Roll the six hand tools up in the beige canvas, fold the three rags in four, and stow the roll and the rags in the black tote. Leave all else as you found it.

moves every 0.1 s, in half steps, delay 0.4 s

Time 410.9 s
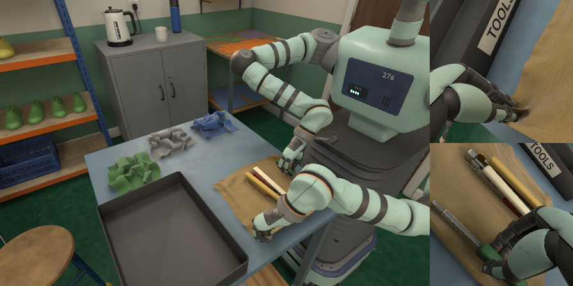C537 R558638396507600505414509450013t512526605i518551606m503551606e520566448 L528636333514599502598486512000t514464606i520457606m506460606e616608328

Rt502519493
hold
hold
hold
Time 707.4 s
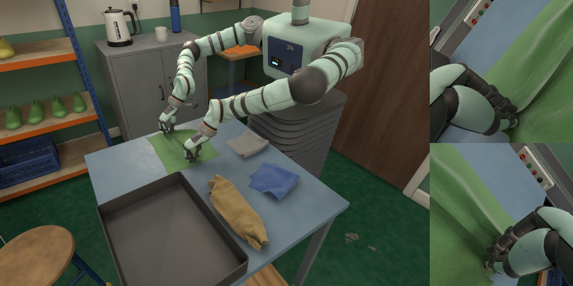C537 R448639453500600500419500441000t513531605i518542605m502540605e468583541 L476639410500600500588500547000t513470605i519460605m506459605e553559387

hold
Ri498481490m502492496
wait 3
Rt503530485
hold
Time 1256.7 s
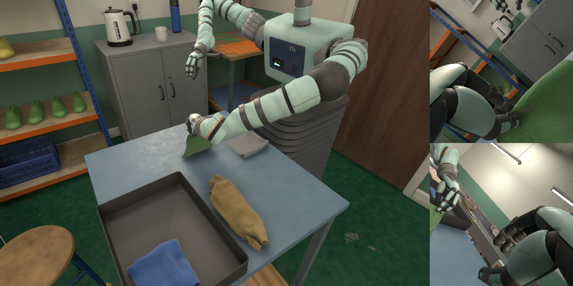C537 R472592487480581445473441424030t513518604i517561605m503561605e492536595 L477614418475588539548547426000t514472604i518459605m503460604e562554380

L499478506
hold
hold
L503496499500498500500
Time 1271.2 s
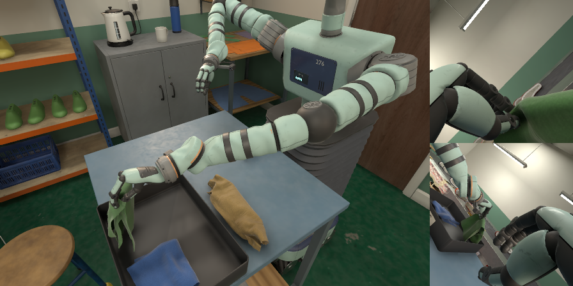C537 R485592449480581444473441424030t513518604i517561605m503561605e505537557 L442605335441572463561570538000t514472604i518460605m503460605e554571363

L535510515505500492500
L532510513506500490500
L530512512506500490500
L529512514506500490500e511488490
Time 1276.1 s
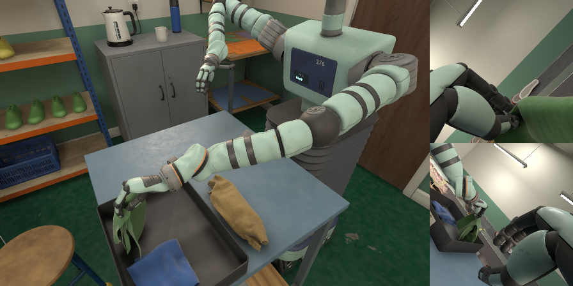C537 R485591449480581445473441424030t513518604i517561605m503561605e505537557 L444609332442573464562568538000t514472604i518460605m503460605e555573362

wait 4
L508504503501500498500
L512510503502500497500e499498502
L515516502503500495500e501498498
L515518502504500493500
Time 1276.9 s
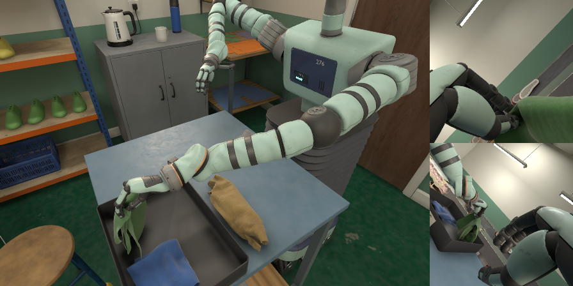C537 R485592449480581445473441424030t513518604i517561605m503561605e505537557 L444609332442573464562568538000t514472604i518460605m503460605e556573362

L517520503507500493500
L520518503507500493500
L520516503505500492500
L520516503506500490500
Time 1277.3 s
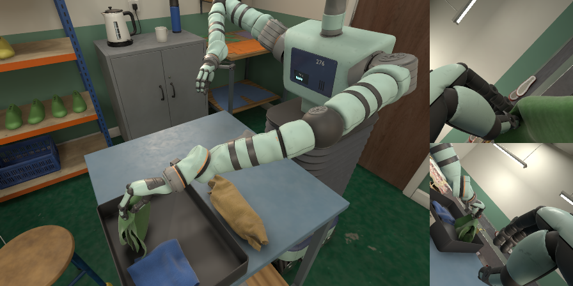C537 R485592449480581445473441424030t513518604i517561605m503561605e505536557 L446613333445575465564566540000t514472604i518460605m503460605e556572361

L521516504506500490500
L521516504506500490500
L521514504507500488500
L521512504507500488500
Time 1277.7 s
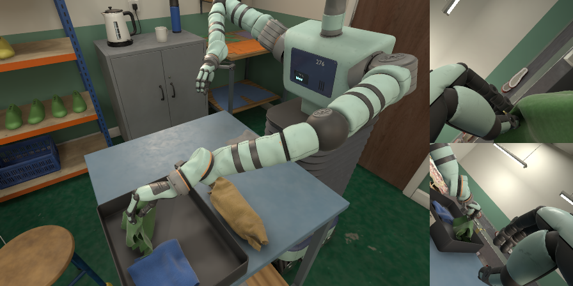C537 R485591449480581445473441424030t513518604i517561605m503561605e505537557 L449618334449580469568560542000t514472604i518460605m503460605e558573359

L521510504507500488500
L523510505507500488500
L524508503507500488500
L523508505507500488500
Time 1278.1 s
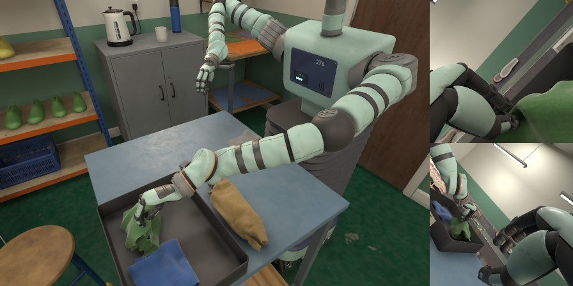C537 R485592449480581445473441424030t513518604i517561605m503561605e505537557 L454622334456586473573551545000t514472604i518460605m503460605e560571356

L522508507507500488500
L523508505507500488500e501486498
L523508505507500488500e501486498
L521508504506500490500e501490498
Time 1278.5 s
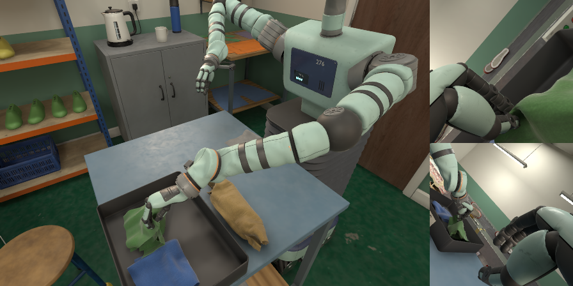C537 R485591449480581445473441424030t513518604i517561605m503561605e505537557 L458625335464591478577542548000t514472604i518460605m503460605e562569354

L520506503505500492500
L515502502504500493500
L509500501503500495500
hold
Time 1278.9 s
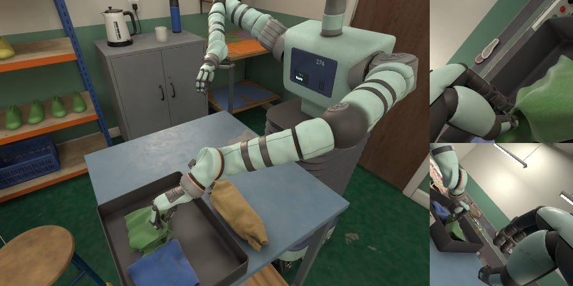C537 R485592449480581445473441424030t513518604i517561605m503561605e505536557 L463628337472595483580533550000t514472604i518460605m503460605e563566352

hold
hold
hold
hold
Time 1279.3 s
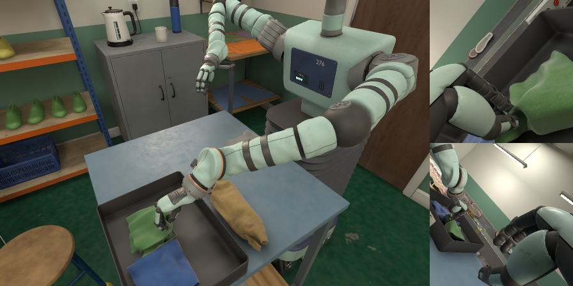C537 R485591449480581445473441424030t513518604i517561605m503561605e505537557 L465629337477596485582528551000t514472604i518460605m503460605e563565352

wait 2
L507502504501500498500
L512504507503500495500
L516504508505500492500
L516506508506500490500
L516506508505500492500
L516506508505500492500
L516506508505500492500
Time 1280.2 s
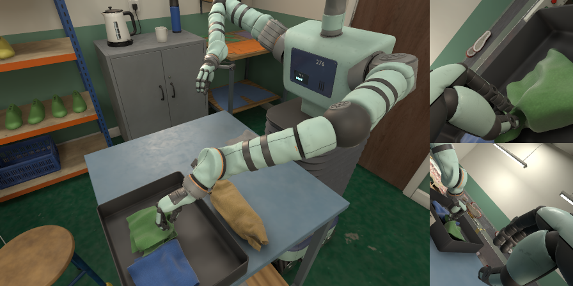C537 R485592449480581445473441424030t513518604i517561605m503561605e505537557 L466630338479597486582525551000t514472604i518460605m503460605e563564352

L516506508505500492500
L515504507505500492500
L514504508505500492500
L514504508504500493500
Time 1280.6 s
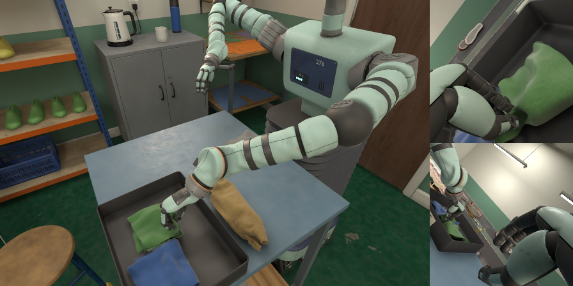C537 R485591449480581445473441424030t513518604i517561605m503561605e505537557 L469632340485598491584517552000t514472604i518460605m503460605e564564351

L514504508504500493500
L513504506504500493500
L511504505506500494500
hold
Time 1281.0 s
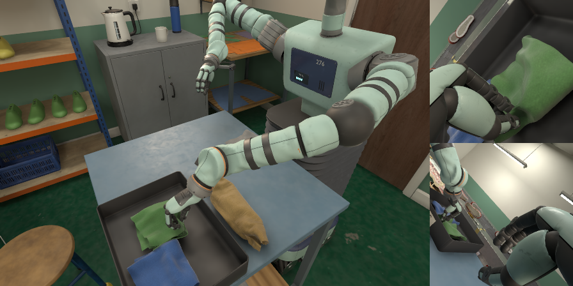C537 R485591449480581445473441424030t513518604i517561605m503561605e505537557 L472634341492600494585510552000t514472604i518460605m503460605e564563351

hold
L504496500
hold
hold
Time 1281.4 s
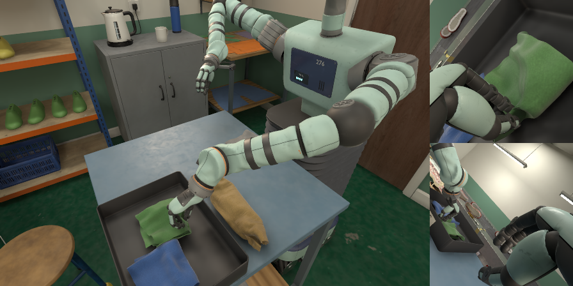C537 R485591449480581445473441424030t513518604i517561605m503561605e505537557 L474636343497600498585504553000t514472604i518460605m503460605e564563351

hold
L497498501499500502500
L491500499498500503500
L488500500498500503500
L487500502497500505500
L486498500497500505500
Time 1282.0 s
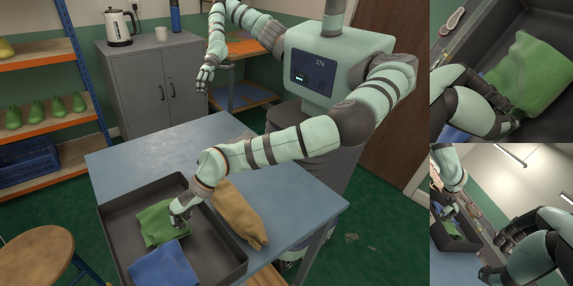C537 R485591449480581445473441424030t513518604i517561605m503561605e505537557 L474636343497600498585504553000t514472604i518460605m503460605e564564351

L486496500497498505500
L485498502497500505500
L484498499497500505500
L484496499497500505500
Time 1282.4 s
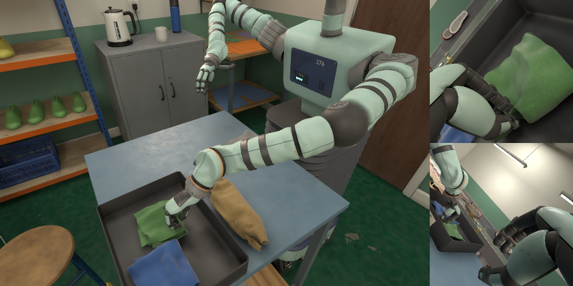C537 R485592449480581445473441424030t513518604i517561605m503561605e505537557 L471636343494600496585507552000t514472604i518460605m503460605e562565352

L487496499497500505500
L486498500497500505500
L486498500497500505500
L486496500497500505500
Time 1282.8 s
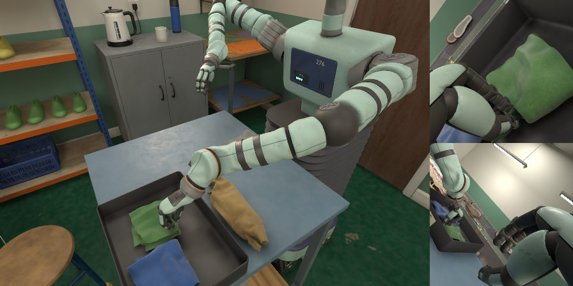C537 R485591449480581445473441424030t513518604i517561605m503561605e505537557 L466636343491599494584511553000t514472604i518460605m503460605e560567355

L487496499497500505500
L488498500497500505500
L490498501497500505500
L496498500
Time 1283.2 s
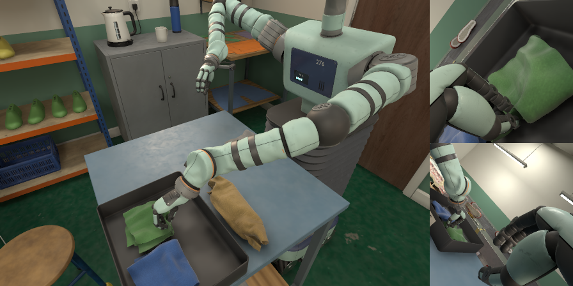C537 R485592449480581445473441424030t513518604i517561605m503561605e505537557 L462636343487599492584516552000t514472604i518460605m503460605e557570359

hold
hold
hold
hold
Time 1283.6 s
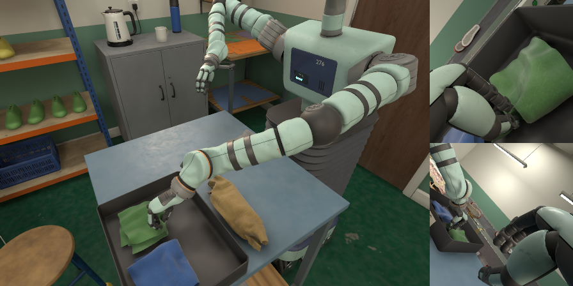C537 R485592449480581445473441424030t513518604i517561605m503561605e505537557 L459636343484598490583519552000t514472604i518460605m503460605e556571362

L503494499t502474489i498517491m501506496
Lt501487495i499503497m501496499
L504494500t500504499i500486501m501486500
L504494500t499511500i500481501m501481501
L504492500t499515501i501480500m501482501
Lt499510501i500488500m500490501
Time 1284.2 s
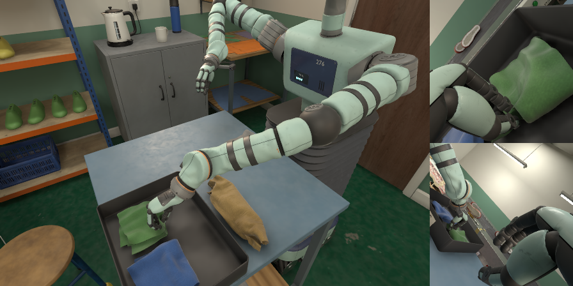C537 R485591449480581445473441424030t513518604i517561605m503561605e505537557 L458636342484598490583519552000t513472604i518460605m502460605e555571362

L504492500t500504500i500496499m500497500
hold
L504494500i500501500
L504494500
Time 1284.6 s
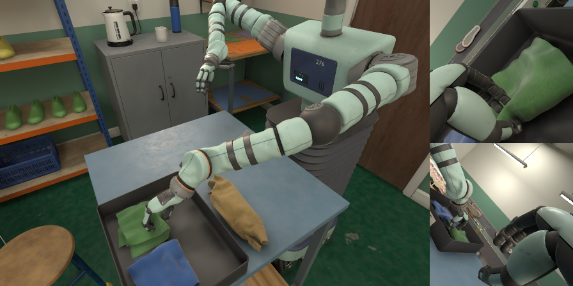C537 R485592449480581445473441424030t513518604i517561605m503561605e505537557 L458636342484598490583519552025t513480604i518442606m503441605e555571362

hold
hold
Lt500499500
hold
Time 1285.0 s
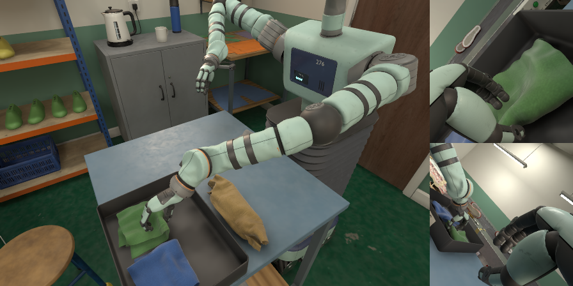C537 R485591449480581445473441424030t513518604i517561605m503561605e505537557 L458635342484598490583519552033t513483604i518438605m503438605e555571362

hold
L506486501
L506476501
L506472501e499480497
L506468501
L508468503501500498500
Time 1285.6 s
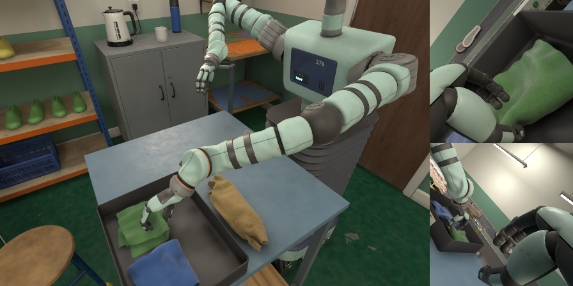C537 R485592449480581445473441424030t513518604i517561605m503561605e505537557 L458635342484598490583519552032t513483604i518438605m503438605e555570362

L511468502
L517464499502500497500
L521460501504500493500
L523458500504500493500
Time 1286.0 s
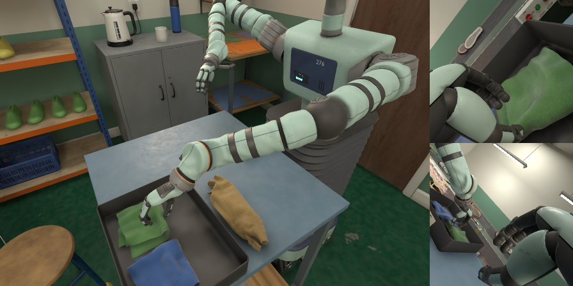C537 R485591449480581444473441424030t513518604i517561605m503561605e505537557 L459629343484598490583519552032t513483604i518438605m503438605e556566360

L523462500504500493500
L519468500504500493500
L514478500
L510486499
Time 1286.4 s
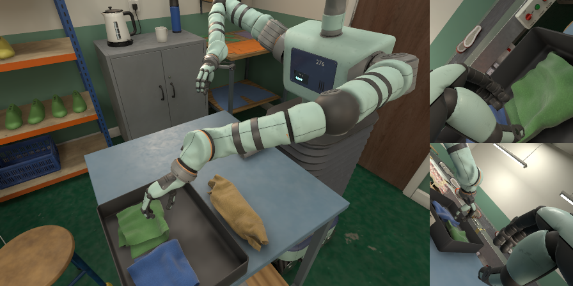C537 R485592449480581444473441424030t513518604i517561605m503561605e505537557 L463620343488599492584514552032t513483604i518438605m503438605e560559355

hold
hold
hold
L499506502
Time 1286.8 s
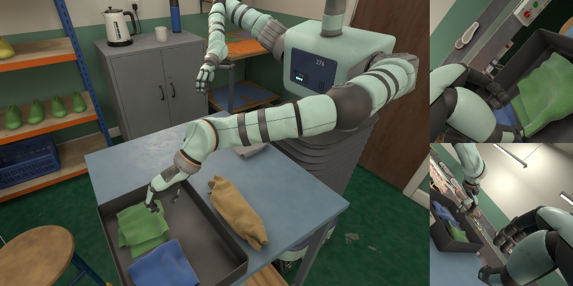C537 R485591449480581445473441424030t513518604i517561605m503561605e505537557 L465616343491599494584511552032t513483604i518438605m503438605e561555354

L495516504503500499500
L490526505
L488532504
L487536506500500500500
L487534506
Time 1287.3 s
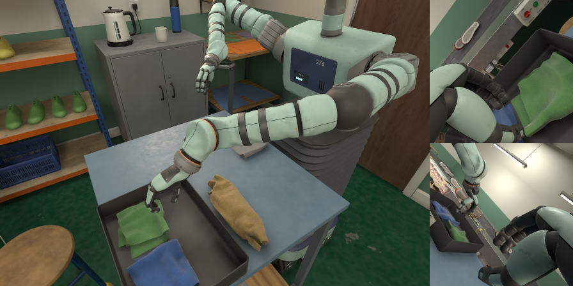C537 R485591449480581445473441424030t513518604i517561605m503561605e505537557 L465616343491599494584511553032t513483604i518438605m503438605e561556354

L491530504500500500500
L495524504
L501520503500500500500
L502518501
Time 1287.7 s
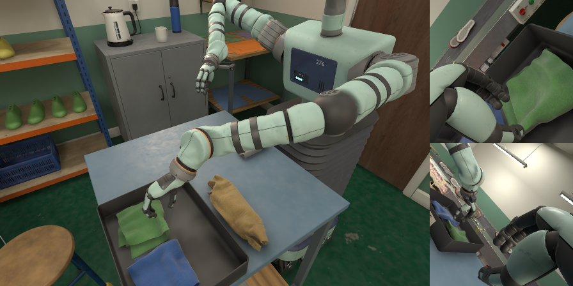C537 R485592449480581445473441424030t513518604i517561605m503561605e505537557 L462624344492600495585509553032t513483604i518438605m503438605e557562358

L503518499
L504518500
L504516500
L502514501
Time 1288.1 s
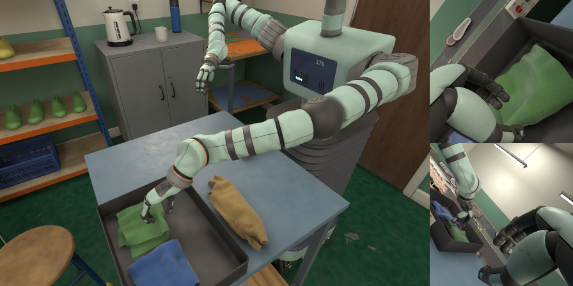C537 R485591449480581445473441424030t513518604i517561605m503561605e505537557 L460631345492600495585509553032t513483604i518438605m503438605e554568363

hold
L504500500
hold
hold
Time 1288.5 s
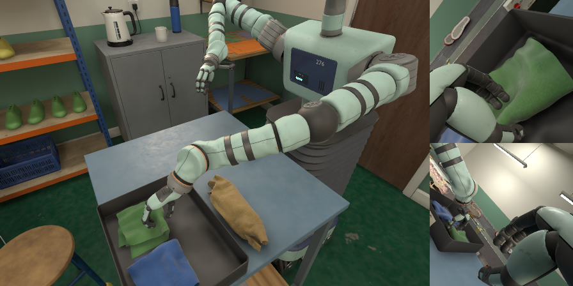C537 R485592449480581445473441424030t513518604i517561605m503561605e505537557 L459635345492600495585509553032t513483604i518438605m503438605e554571364

hold
hold
L506494501
hold
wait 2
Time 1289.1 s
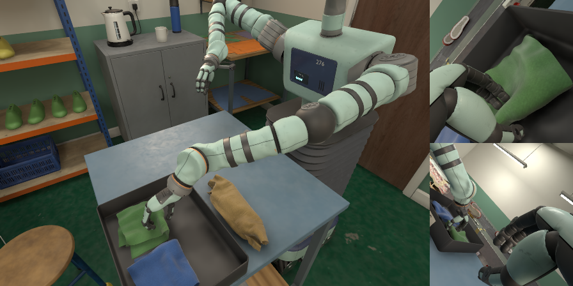C537 R485592449480581445473441424030t513518604i517561605m503561605e505537557 L459636345492600495585509553032t513483604i518438605m503438605e554572365

L504498500t500496500i500505500m500505500
hold
L506498501t500496500i500505500m500505500
L506500501t500497500i500505500m500505500
Lt500497500i500505500m500505500
L504496500t500497500i500505500m500505500
